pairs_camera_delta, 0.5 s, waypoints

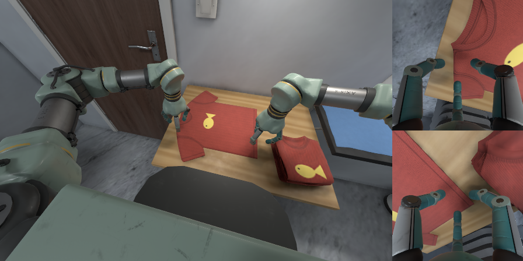R 263 31 585, 0 59 80, 8 80 -59, 52, tips 0 -35 146, 29 17 146, -29 16 146. L -85 -35 638, 0 59 81, 76 -52 38, 56, tips 0 37 147, 31 -18 146, -31 -18 146. Base. Camera 1349, 0 -59 -81

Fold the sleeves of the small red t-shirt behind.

R: position x=+1 y=+15 z=+19 rotation rx=-0.1 ry=-6.5 rz=-8.8 grip=+4 thumb thumb_x=+0 thumb_y=+0 thumb_z=+1 index index_x=+2 index_y=+1 index_z=+1 middle middle_x=-2 middle_y=+1 middle_z=+1 | L: position x=+1 y=+11 z=+17 rotation rx=+0.1 ry=-3.2 rz=-4.3 grip=-2 thumb thumb_x=+0 thumb_y=-1 thumb_z=+0 index index_x=+0 index_y=+0 index_z=+1 middle middle_x=+0 middle_y=+0 middle_z=+1 | base forward=+0 left=+0 turn_left=+0.0
